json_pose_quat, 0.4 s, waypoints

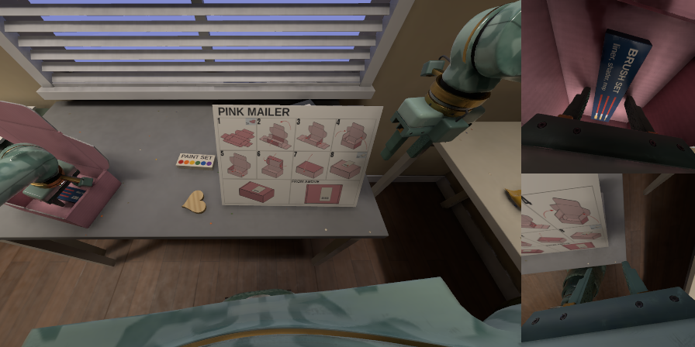R 383 -331 251, 1 -1 -100, 0 -100 1, 49. L 504 570 21, 14 38 -91, -94 34 0, 62. Base. Head -6 56. Camera 152 -7 563, 55 -6 -83, -11 -99 0
{"right": {"position": [0.383, -0.331, 0.251], "rotation": [0.003, 1.000, 0.001, 0.003], "gripper": 0.049}, "left": {"position": [0.504, 0.570, 0.021], "rotation": [0.171, -0.561, 0.801, 0.118], "gripper": 0.062}, "base": [0.000, 0.000, 0.000], "head": [-0.106, 0.978]}

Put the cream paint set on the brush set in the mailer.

{"left": {"position": [0.504, 0.570, 0.046], "rotation": [0.172, -0.562, 0.801, 0.116]}, "base": [0.000, 0.000, 0.001]}
